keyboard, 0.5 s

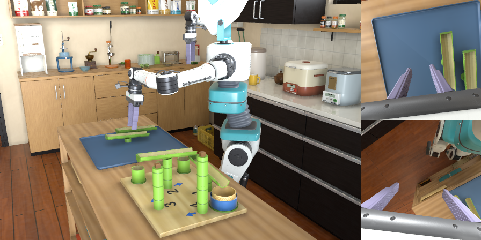R 61 282 2172, 0 100 0, -23 0 -97, 128. L -245 534 1667, -12 99 -7, -43 1 90, 53. Base. Camera 656, 0 29 96, 100 1 0

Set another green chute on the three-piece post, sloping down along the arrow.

L> a36 f41 w84 k1 j2
